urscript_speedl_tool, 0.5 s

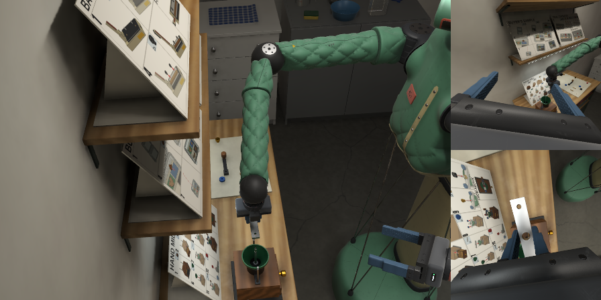R 30 1236 869, -1 98 18, 100 -1 9, 26. L 284 812 495, -87 16 47, 49 35 80, 110. Base. Camera 1495, -4 72 70, 100 5 0

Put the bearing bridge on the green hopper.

speedl(in_tool([-0.171, -0.006, -0.006, 0.00, 0.00, 0.01]), a=5) # right
rq_move(255) # right
speedl(in_tool([-0.002, -0.001, -0.001, 0.00, 0.00, 0.00]), a=5) # left
rq_move(0) # left
set_base([0.000, 0.000, 0.000])
